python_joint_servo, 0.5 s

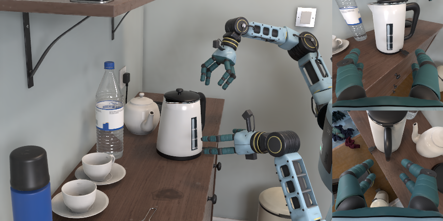R joints -24 146 47 82 -26 72 -118, 507 -127 213, 28 47 -83, 86 -51 0, 58, tips 19 -37 131, 19 37 131, -19 37 131, -19 -37 131. L joints 19 45 11 142 -108 72 -85, 454 169 112, 73 -62 -30, -66 -75 -4, 112, tips 19 66 131, 19 -66 131, -19 -66 131, -19 66 131. Torso joints 420. Camera 421 1395 626, 16 -93 -33, -98 -18 3
right.servo_j([-0.421, 2.541, 0.824, 1.439, -0.460, 1.249, -2.060])
right.gripper.move(0.058)
right.move_thumb(0.019, -0.037, 0.131)
right.move_index(0.019, 0.037, 0.131)
right.move_middle(-0.019, 0.037, 0.131)
right.move_ring(-0.019, -0.037, 0.131)
left.servo_j([0.334, 0.789, 0.191, 2.483, -1.884, 1.254, -1.475])
left.gripper.move(0.112)
left.move_thumb(0.019, 0.066, 0.131)
left.move_index(0.019, -0.066, 0.131)
left.move_middle(-0.019, -0.066, 0.131)
left.move_ring(-0.019, 0.066, 0.131)
torso.move(0.420)

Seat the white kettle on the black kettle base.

right.servo_j([-0.547, 2.559, 0.947, 1.410, -0.564, 1.250, -1.999])
right.gripper.move(0.057)
right.move_thumb(0.019, -0.036, 0.131)
left.servo_j([0.329, 0.787, 0.195, 2.484, -1.883, 1.252, -1.479])
